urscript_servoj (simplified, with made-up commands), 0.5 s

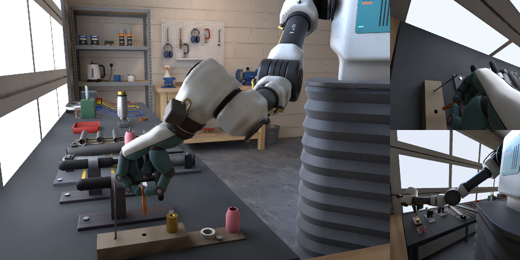R joints 45 4 44 -37 -83 85, 592 -381 96, 0 -5 -100, 10 -99 5, 0, tips 17 36 106, 19 54 108, 7 44 65, -10 42 58, -22 40 53. Torso joints 447. Base. Camera 1029 -102 320, -90 -38 -20, -38 92 0
servoj([0.7823, 0.0666, 0.7615, -0.6457, -1.4547, 1.4750])
rq_move(255)
set_thumb([0.017, 0.036, 0.106])
set_index([0.019, 0.054, 0.108])
set_middle([0.007, 0.044, 0.065])
set_ring([-0.010, 0.042, 0.058])
set_little([-0.022, 0.040, 0.053])
set_torso([0.447])
set_base([0.000, 0.000, 0.0000])

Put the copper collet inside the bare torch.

servoj([0.6036, 0.1308, 1.2907, -0.5216, -1.5893, 1.0785])
set_thumb([0.018, 0.038, 0.105])
set_index([0.020, 0.051, 0.106])
set_little([-0.021, 0.040, 0.053])
